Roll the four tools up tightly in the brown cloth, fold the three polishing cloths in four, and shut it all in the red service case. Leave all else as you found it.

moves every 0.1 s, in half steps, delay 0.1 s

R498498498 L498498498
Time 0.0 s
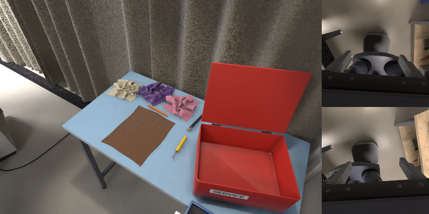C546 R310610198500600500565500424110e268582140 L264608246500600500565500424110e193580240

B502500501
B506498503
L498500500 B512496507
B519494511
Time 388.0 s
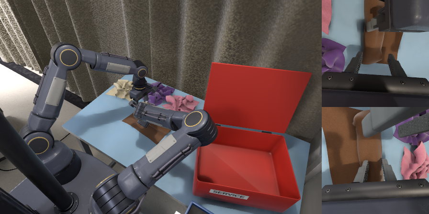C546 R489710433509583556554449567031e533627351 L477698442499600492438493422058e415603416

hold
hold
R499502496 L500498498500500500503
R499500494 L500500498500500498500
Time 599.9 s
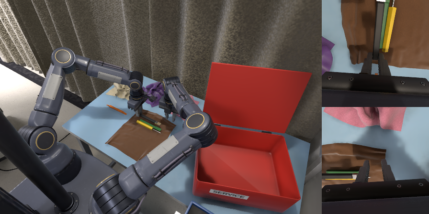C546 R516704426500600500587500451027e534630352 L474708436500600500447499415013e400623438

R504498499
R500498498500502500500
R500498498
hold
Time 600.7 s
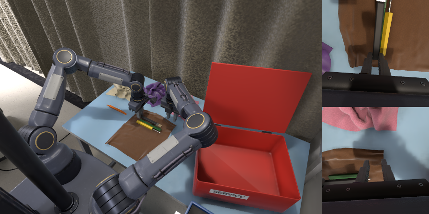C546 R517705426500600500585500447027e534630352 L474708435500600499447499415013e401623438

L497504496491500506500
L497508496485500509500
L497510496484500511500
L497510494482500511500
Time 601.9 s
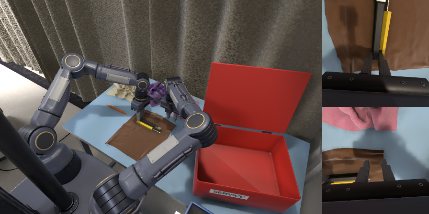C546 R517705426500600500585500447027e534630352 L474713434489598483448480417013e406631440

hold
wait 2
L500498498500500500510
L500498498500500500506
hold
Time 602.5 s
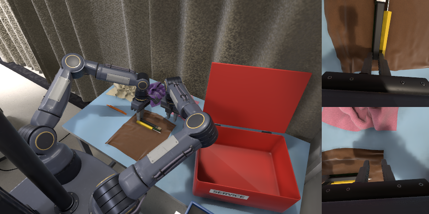C546 R517705426500600500585500447027e534630352 L474713434489598483448480417018e406631440

hold
L498498500500500500497
hold
hold
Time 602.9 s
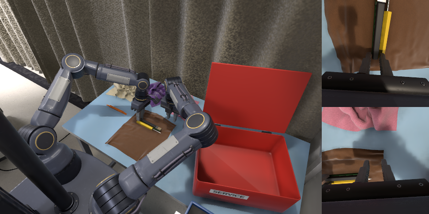C546 R517705426500600500585500447027e534630352 L474713434489598483448479417020e406631440

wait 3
L500496498
L500492498
L500486500
L500482500
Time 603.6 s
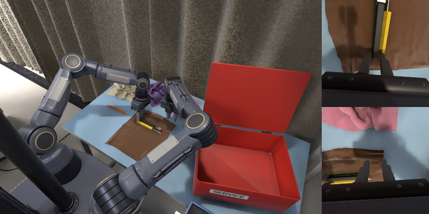C546 R517705426500600500585500447027e534630352 L474712435489598483448479417020e406630440

L498478502
L495478505502500498503
L480482512504500497500
L464488516507500495500
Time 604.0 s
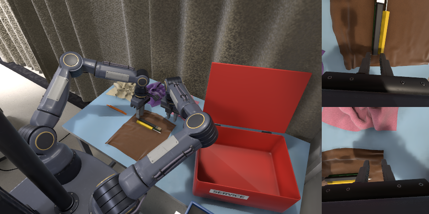C546 R517705426500600500585500447027e534630352 L473708436490598484448481417023e403628439

L449492523511500492500e441478502
L440494527515500491500e431476500
L434494532515500491500
L434496532515500491500
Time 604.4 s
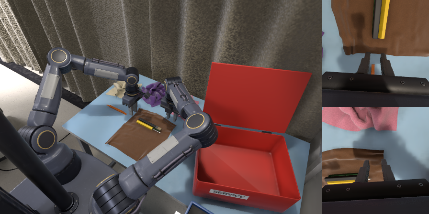C546 R517705426500600500585500447027e534630352 L461706442496600493447492416023e390622439

L435498534513500492500
L437502533509500494500
L441506533506498497500
L441510535
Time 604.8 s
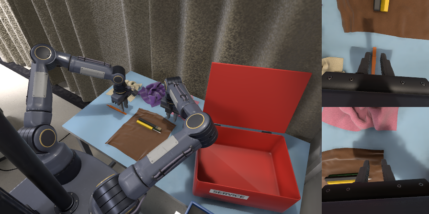C546 R517705426500600500585500447027e534630352 L449707449500600500447500415023e377617436

L443512532e457506499
L448510529
L463508521500498500500
L474504515
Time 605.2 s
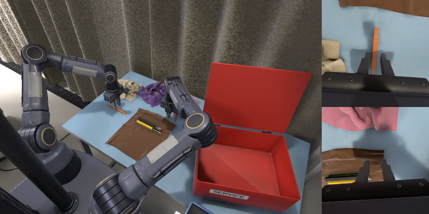C546 R517705427500600500585500447027e534630352 L438709455500600500448500415023e369618436

L487502506
hold
hold
hold
L494500503
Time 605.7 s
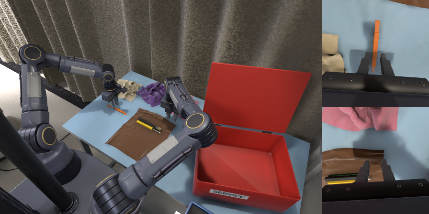C546 R517705426500600500585500447027e534630352 L437710456500600500448500414023e368618435

L485504507
L476508514
L469512518
L471514517
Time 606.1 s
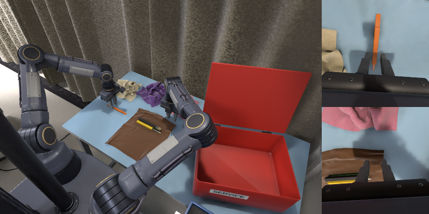C546 R517705426500600500585500447027e534630352 L433712459500600500448500414023e366618435

L474514513
L485516507
L492516501
L498512500
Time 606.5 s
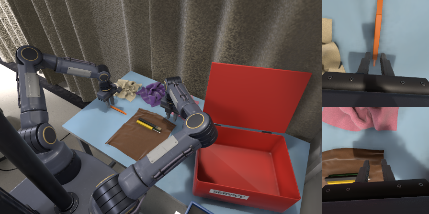C546 R517705427500600500585500447027e534630352 L429715461500600500448500414023e364620436

L500508498
hold
hold
hold
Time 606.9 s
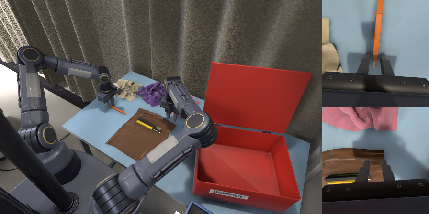C546 R517705427500600500585500447027e534630352 L429716461500600500448500414023e364620436

L500498498500500500495
hold
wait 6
L500498498500500500496
hold
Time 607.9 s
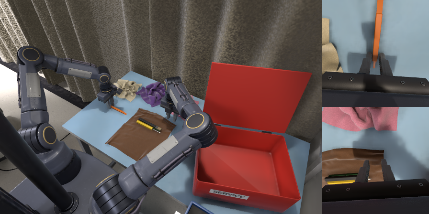C546 R517705427500600500585500447027e534630352 L429716461500600500448500414018e364620436

L500498498500500500496
hold
L500500500500500500497
hold
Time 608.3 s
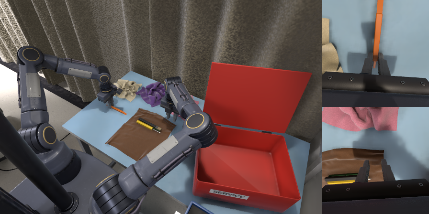C546 R517705427500600500585500447027e534630352 L429716461500600500448500414011e364620436

L500498498500500500497
hold
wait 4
L500494498
L502488498
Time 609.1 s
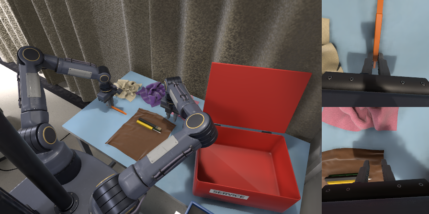C546 R517705427500600500585500447027e534630352 L429716461500600500448500414011e364620436

L503480495
L503472495e497494496
L505468493
L509468492
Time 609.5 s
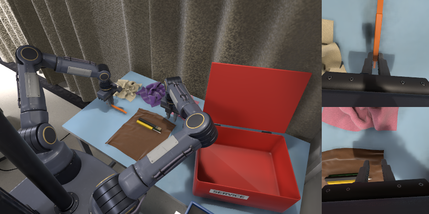C546 R517704427500600500585500447027e534630352 L430711460500600500448500414011e364618435

L522474484
L536482473
L552490462502502500500
L565496454
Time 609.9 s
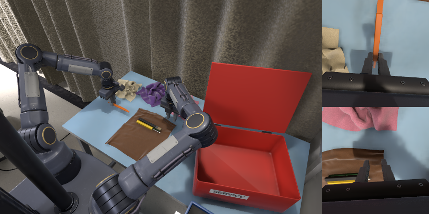C546 R517705427500600500585500447027e534630352 L437707456500600500448500415011e368616434

L571498451e555512515
L573498451
L571498451
L571500451
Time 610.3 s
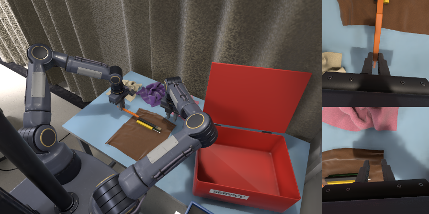C546 R517705427500600500585500447027e534630352 L452707446500600501448500415011e380618437

L573500451500502500500
L573498451
L572498449e569518502
L571500451
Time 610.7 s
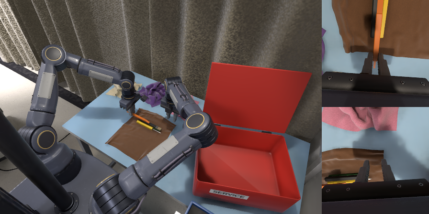C546 R517705426500600500585500447027e534630352 L467707436500600501447500415011e394620437

L562502459
L553502464
L532506476
L516510487
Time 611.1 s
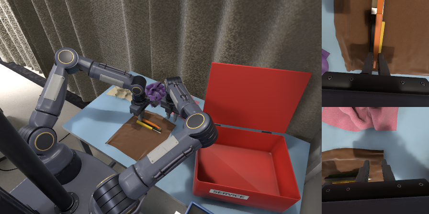C546 R517705426500600500585500447027e534630352 L478708429499600501447500415011e405622436

L505510495
L502508498
hold
L498500498
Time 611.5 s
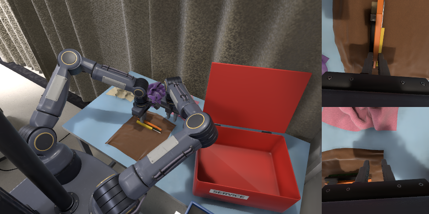C546 R517705426500600500585500447027e534630352 L479710428500600501447500415011e406623436

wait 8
L498500500
L496502501
hold
L498504498
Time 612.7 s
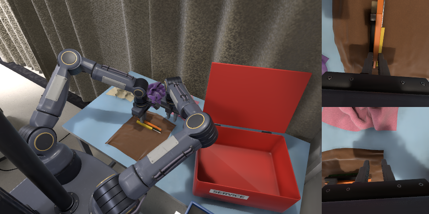C546 R517705426500600500585500447027e534630352 L479711429500600501447500415011e406623436

L500504498500502500500
L498504498
L498498498500500500500
hold
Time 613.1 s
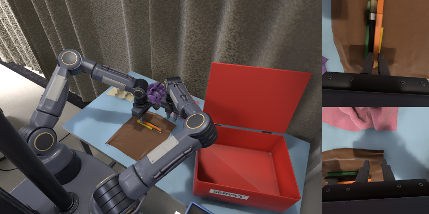C546 R517705426500600500585500447027e534630352 L479711429500600500446500416011e406624436

hold
hold
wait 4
L498500498500502500500
hold
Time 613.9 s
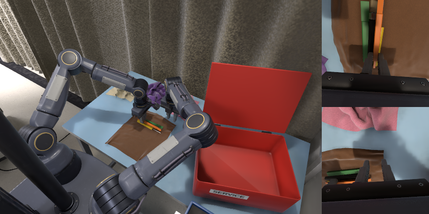C546 R517705426500600500585500447027e534630352 L479711428500600500446500416011e406624436

L497502496
L497502496498502500500
hold
hold
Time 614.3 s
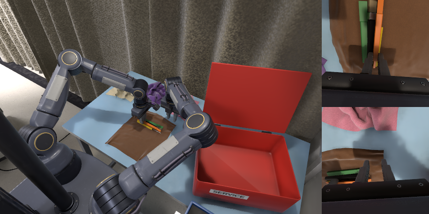C546 R517705426500600500585500447027e534630352 L478712428500600499445499416011e406624437

hold
L500498498502500498519
L500498500502500498535
L502498502
L505498505500498500540
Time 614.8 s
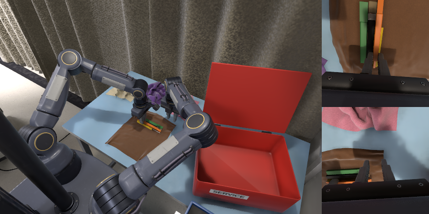C546 R517705426500600500585500447027e534630352 L479712428500600500445500417011e406624436

L507498505500496500540
L507500507500496500528
L507504505
L503510504
